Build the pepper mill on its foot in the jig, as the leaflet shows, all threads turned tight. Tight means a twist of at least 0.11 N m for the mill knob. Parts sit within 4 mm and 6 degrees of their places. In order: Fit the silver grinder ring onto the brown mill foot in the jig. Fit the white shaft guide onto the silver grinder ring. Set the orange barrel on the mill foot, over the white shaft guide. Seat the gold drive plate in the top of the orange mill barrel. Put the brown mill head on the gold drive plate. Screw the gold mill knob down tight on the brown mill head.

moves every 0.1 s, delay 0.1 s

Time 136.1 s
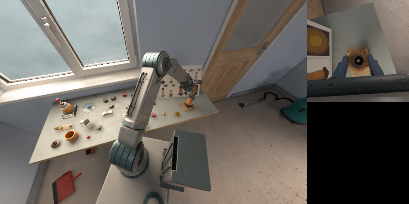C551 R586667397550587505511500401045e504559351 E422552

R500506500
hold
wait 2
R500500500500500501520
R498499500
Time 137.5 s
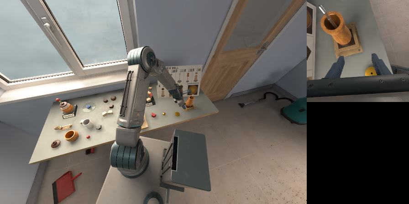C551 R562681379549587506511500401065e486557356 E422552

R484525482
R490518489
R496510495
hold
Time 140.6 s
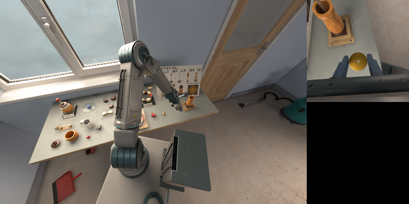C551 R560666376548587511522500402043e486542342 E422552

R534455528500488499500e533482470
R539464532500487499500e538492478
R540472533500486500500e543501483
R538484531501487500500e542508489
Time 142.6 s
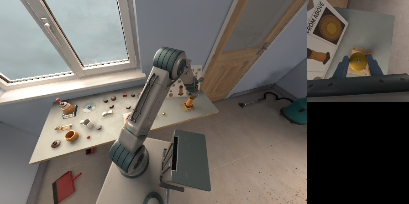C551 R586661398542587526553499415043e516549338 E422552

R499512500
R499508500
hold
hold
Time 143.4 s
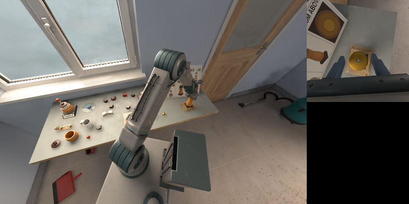C551 R584663397542587526553500415062e515549338 E421552

R460490494500499500500
R445497500500498500500
R437504505500498500500
R436507508500498500500
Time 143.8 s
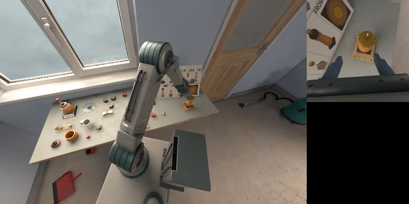C551 R563662396541587527555500417074e498543340 E422552

R437508509500497500500
R436508509500497500500
R436508509499498500500
R436508510499498500500
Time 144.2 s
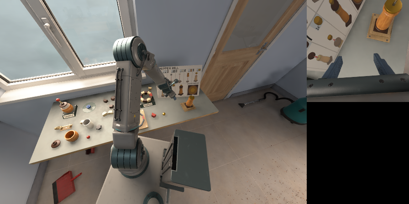C551 R532665401540587529558500419074e475543344 E422552

R436509510500497500500
R436509509500497500500
R435508509500497500500
R436508509e449511493
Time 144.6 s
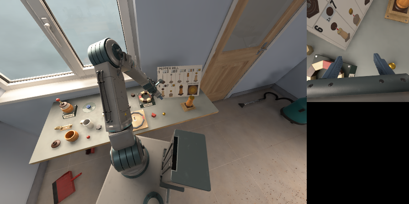C551 R504669405539587531562500421074e453547344 E422552

R436508509500498500500
R435508509500497500500
R436508509500497500500
R437508510500497500500
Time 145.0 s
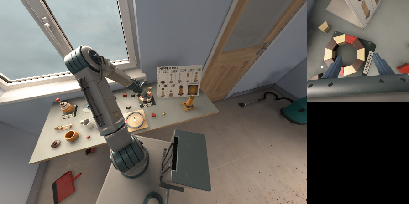C551 R477672410538587532565500424074e434552340 E421552

R437508509500497500500
R436508509500497500500
R436508509e469518489
R436508509500498500500e470520489
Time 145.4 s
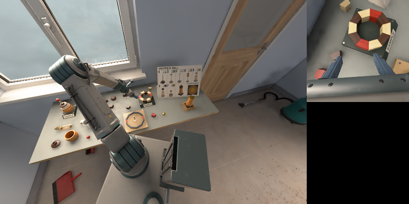C551 R452675413537587533567500426074e419559335 E422552

R436508510500497500500e473521490
R437508509500497500500e477522493
R438508509500497501500e479523494
R439508509500497501500
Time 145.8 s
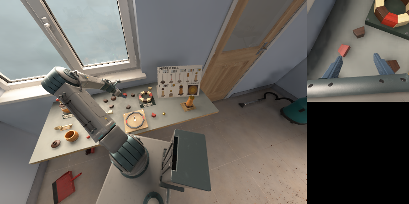C551 R422679418535587535570500429074e409569331 E422552

R447509508500498500500
R456511507500498500500
R470512505
R482511503
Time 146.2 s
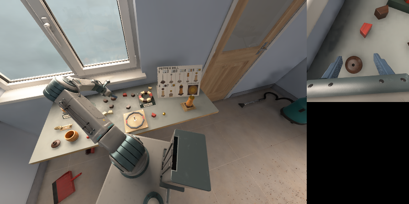C551 R406683421535587535572499431074e403579331 E422552

R492506501
hold
R500500500
hold
R500502500
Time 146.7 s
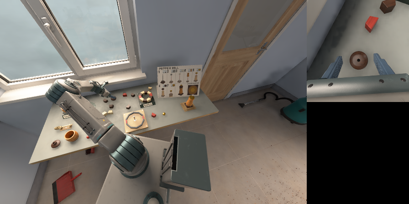C551 R403685421535587535572500431074e402581332 E422552

R501509500
R502518501
R501521501
R500518500
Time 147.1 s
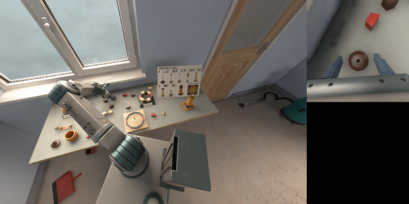C551 R404692421535587535572499431074e402585333 E422552

R500510500
R501504500
hold
hold
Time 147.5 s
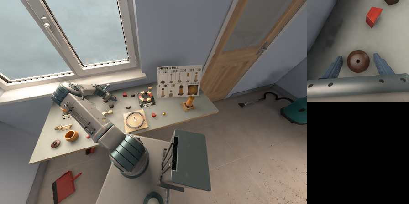C551 R404694421535587536572500431074e402587334 E422552

R500500500500499500460
R500500500500499500460
R500499500500500500460
hold
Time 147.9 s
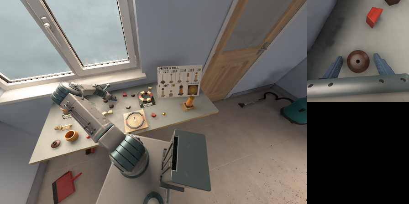C551 R404694421534587536573500431074e402587334 E422552

R500500500
hold
R500500500500500500460
R500500500500500500490
R500500500500500500490
R500500500500500500490
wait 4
R502487499
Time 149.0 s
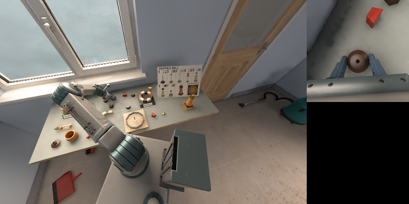C551 R404694421535587536572499431051e402587334 E422552

R506475497
R524471492500502500500
R544475486500503500500
R556480482500503500500e512464491
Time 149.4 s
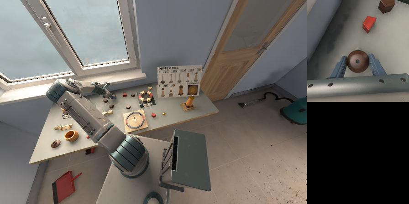C551 R414683418535587535571500430051e405574331 E422552

R559483481500503500500
R559485481500503499500
R561485482500504499500
R561485483500504500500
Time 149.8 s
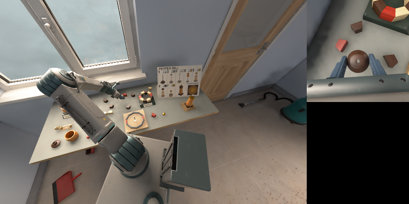C551 R440676410537587534568500426051e412561329 E422552

R561485484500503500500
R561485484499503500500
R561485485499504500500
R562485486500504500500
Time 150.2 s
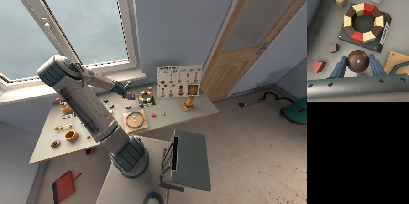C551 R466670403538587532564500423051e425550331 E422552

R562485487500503499500
R561485488500503499500
R561485489500504500500
R562484491500504500500
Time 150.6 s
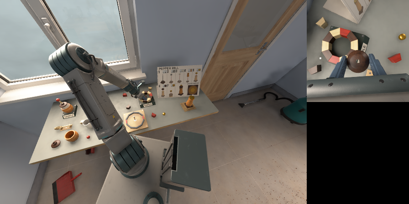C551 R489664398540587530561500420051e441542334 E422552

R563484492500504500500
R563484494500503500500
R562485496500503500500
R563484498500504499500e544493501
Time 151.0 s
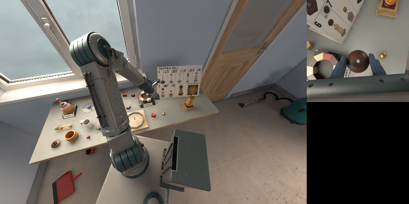C551 R517658394541587528556500417051e461537335 E422552

R563484500500504499500e544495499
R562484503500503500500e546497498
R563485504500503500500
R563485504501503500500
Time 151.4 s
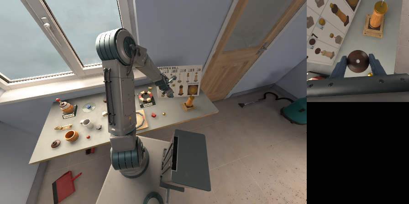C551 R547650395543587525551499414051e481535334 E422552

R562485504501503500500
R562486504500503500500
R560490505500504500500
R552499505
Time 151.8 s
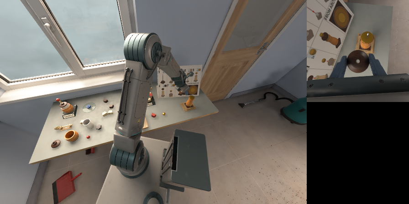C551 R574645396544587523547500412051e500538333 E422552

R541509503501502499500
R526514501501502499500
R511515501
R503510501
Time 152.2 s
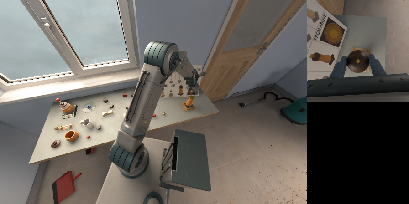C551 R586649397545587522545500411051e509544336 E422552

hold
hold
hold
hold
R499504500
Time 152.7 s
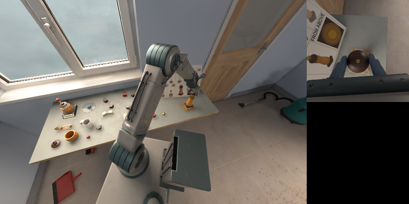C551 R586651397545586523545500411051e509545337 E422552

R499509500
R499512500
R500514500
R500514500
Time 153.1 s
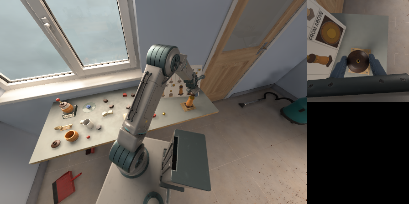C551 R586656397545586522545500410051e510547339 E422552

R500514500
R500514500
R500512500
R500507500
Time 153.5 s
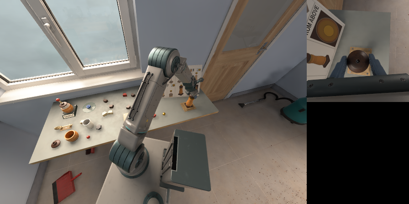C551 R586661397545586522545500411051e511550341 E422552

hold
R499502500499500501500
hold
hold
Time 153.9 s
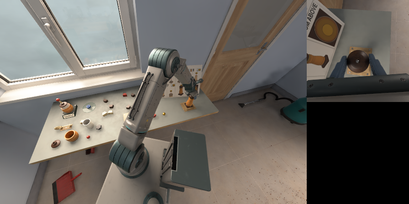C551 R586662397545587522545500411051e511551342 E422552

R500501500500500500519
R498499499
R490492495
R480489490500500502476
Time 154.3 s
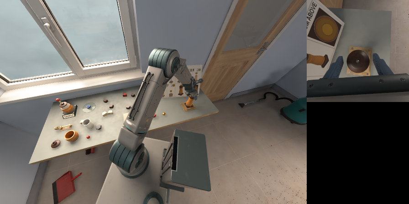C551 R584661396545587522545500411070e509549341 E421552

R465498484498500505500
R453510480495500509500e485487493
R447521480493500512500
R446526479493500513500
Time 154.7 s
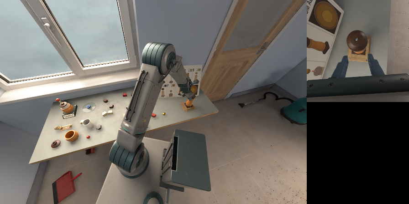C551 R569662390537591518545500411046e504544338 E421552

R446529478493500514500
R446529479493500515500
R447529480493500514500
R450528481493500513500
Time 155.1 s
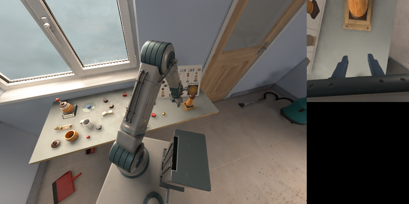C551 R546675381517598508545500411046e506544337 E422552

R457526483494500511500
R466523486496500509500
R477519491497500507500
R487515495498500504500
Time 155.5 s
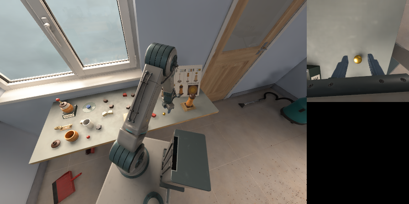C551 R528686374501600500545500411046e509548340 E422552

R495508498
hold
hold
hold
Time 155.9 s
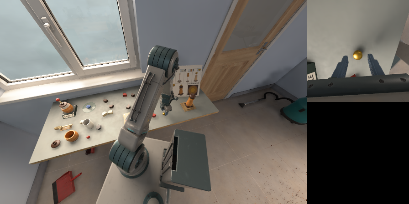C551 R526689374500600500545500411046e510549341 E422552

hold
R500500500
R499504500
R498512500
R498516500
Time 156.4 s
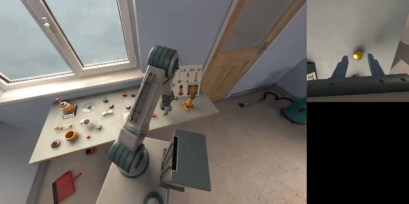C551 R526691374500600500545500411046e510551343 E422552

R499515499
R500510500
R500505500
hold
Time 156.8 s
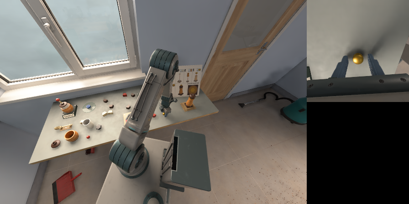C551 R526695374500600500545500411046e511554345 E422552

hold
R500500499500501500460
R500500499500501500460
R500500500500500500465
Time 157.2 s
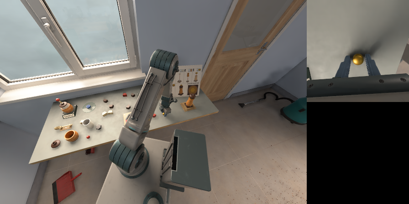C551 R526695374500600500544500410024e511554345 E422552

hold
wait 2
R501487500
R503472501
R511458504500499500500e494474478
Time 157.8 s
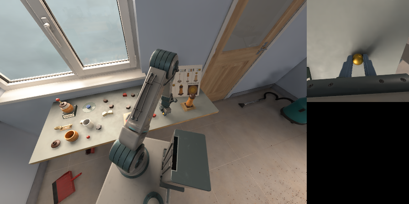C551 R526690374500600500544500410024e510550342 E421552

R521452508e497475475
R535455514500498501500e505483478
R545461517e512494485
R549466519500498500500e516500490
